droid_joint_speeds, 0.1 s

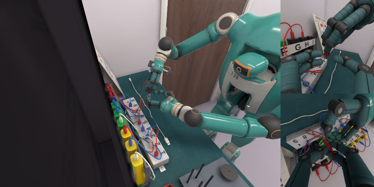R joints 33 45 -9 118 49 -82 -33, 521 -230 187, 61 30 -74, 14 87 47, 0, tips 0 -4 144, 12 12 147, -12 0 143. L joints 43 -3 -24 69 89 -39 18, 518 -213 163, 28 -96 -2, -96 -28 2, 22, tips 0 21 129, 12 -18 131, -12 -17 130. Torso joints 484. Base. Camera 808 253 633, -34 -68 -65, -88 47 -4

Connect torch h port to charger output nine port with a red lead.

[0.01, 0.03, 0.05, -0.15, -0.06, 0.05, 0.03, 1.00, 0.000, -0.036, 0.025, 0.000, 0.031, 0.015, 0.000, 0.027, 0.016, -0.12, 0.50, -0.19, 0.67, -0.42, -0.17, 0.80, 0.81, 0.000, 0.000, 0.000, 0.000, 0.000, 0.000, 0.000, 0.000, 0.000, 0.000, 0.000, 0.000, 0.00]
